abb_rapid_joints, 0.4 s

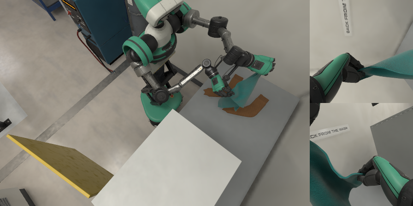R joints 51 11 -55 104 -26 -97 124, 585 -21 1204, 85 25 -46, 38 -90 22, 0, tips 14 40 125, 21 50 126, 4 49 127, -12 48 122, -27 49 110. L joints 105 -1 -74 56 20 -103 16, 625 76 1371, 19 78 -59, -98 9 -19, 0, tips 14 -44 124, 22 -52 126, 3 -50 127, -12 -47 122, -28 -49 110. Torso joints 366. Base. Camera 544 -589 1993, -30 27 -91, 75 66 -5
T_ROB_R: MoveAbsJ [51.1,10.7,-54.5,103.7,-26.0,-96.8,124.2], vmax, fine, tool0;
T_ROB_R: g_MoveTo 0.0;
T_ROB_R: Set_thumb [13.8,39.8,124.9];
T_ROB_R: Set_index [21.4,50.2,125.6];
T_ROB_R: Set_middle [3.7,48.8,126.6];
T_ROB_R: Set_ring [-12.3,47.5,122.0];
T_ROB_R: Set_little [-27.4,49.1,109.6];
T_ROB_L: MoveAbsJ [104.5,-0.5,-74.2,55.9,20.5,-102.8,16.2], vmax, fine, tool0;
T_ROB_L: g_MoveTo 0.0;
T_ROB_L: Set_thumb [14.4,-43.6,123.7];
T_ROB_L: Set_index [22.2,-52.1,126.0];
T_ROB_L: Set_middle [3.3,-49.8,126.8];
T_ROB_L: Set_ring [-12.3,-47.2,121.8];
T_ROB_L: Set_little [-27.7,-49.0,109.5];
Set_torso [366.4];
Set_base [0.0,0.0,0.0];

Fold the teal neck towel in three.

T_ROB_R: MoveAbsJ [58.3,19.2,-48.3,107.5,-8.7,-92.7,103.5], vmax, fine, tool0;
T_ROB_R: g_MoveTo 0.5;
T_ROB_R: Set_thumb [22.1,85.5,96.7];
T_ROB_R: Set_index [18.2,24.1,111.6];
T_ROB_R: Set_middle [5.7,34.2,118.1];
T_ROB_R: Set_little [-27.4,49.0,109.6];
T_ROB_L: MoveAbsJ [104.1,2.1,-67.4,57.5,23.4,-99.9,20.5], vmax, fine, tool0;
T_ROB_L: Set_thumb [21.4,-85.1,96.9];
T_ROB_L: Set_index [18.0,-25.8,111.6];
T_ROB_L: Set_middle [6.0,-33.6,117.4];
T_ROB_L: Set_ring [-12.3,-47.7,121.8];
